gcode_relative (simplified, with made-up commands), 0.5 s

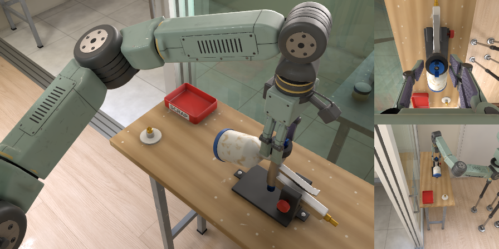R 684 -306 184, 0 0 -100, -99 13 0, 55. Base. Camera 219 -448 714, 54 44 -72, 59 -80 -5

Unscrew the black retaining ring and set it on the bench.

G91 G1 X0.2 Y0.2 Z0.7 A0.1 B-0.1 C-64.0 S54.9
